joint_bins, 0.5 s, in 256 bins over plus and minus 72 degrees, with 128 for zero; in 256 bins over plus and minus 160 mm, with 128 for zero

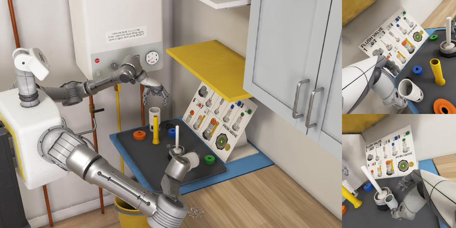R joints 36 67 -67 116 0 -21 135, 612 -160 68, 13 80 -59, 99 -16 0, 57, tips 13 14 134, 25 87 136, 6 87 136, -11 43 72. L joints 48 41 -29 107 52 -84 21, 700 183 152, 0 -1 -100, -86 50 0, 74, tips 11 -6 134, 26 -96 136, 7 -96 135, -11 -43 71. Torso joints 772. Base. Camera -330 -1412 1224, 50 70 -51, 82 -58 0

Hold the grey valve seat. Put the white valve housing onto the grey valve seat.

128 121 127 126 127 122 127 139 128 128 128 128 127 128 128 128 128 128 128 128 123 127 125 127 123 133 126 183 128 128 128 128 128 128 128 129 128 128 128 128 128 128 128 128
